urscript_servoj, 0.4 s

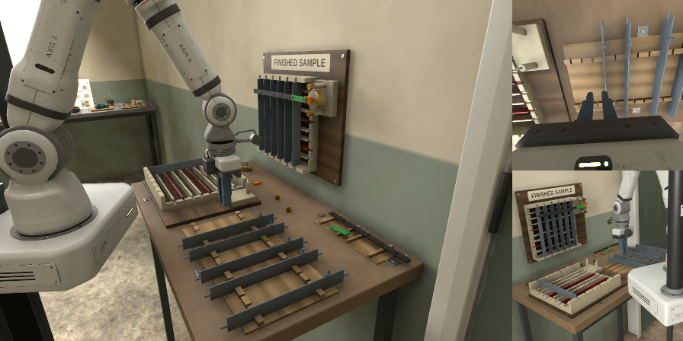R joints -14 19 133 1 28 -13, 422 91 88, -1 1 -100, 44 -90 -1, 15. Torso joints 518. Base. Camera 493 -622 423, 1 94 -34, 100 -2 -3
servoj([-0.2421, 0.3395, 2.3196, 0.0182, 0.4862, -0.2284])
rq_move(220)
set_torso([0.518])
set_base([0.000, 0.000, 0.0000])

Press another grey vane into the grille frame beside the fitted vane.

servoj([-0.1953, 0.4470, 2.3140, 0.0037, 0.3829, -0.2629])
set_base([0.000, 0.000, -0.0002])
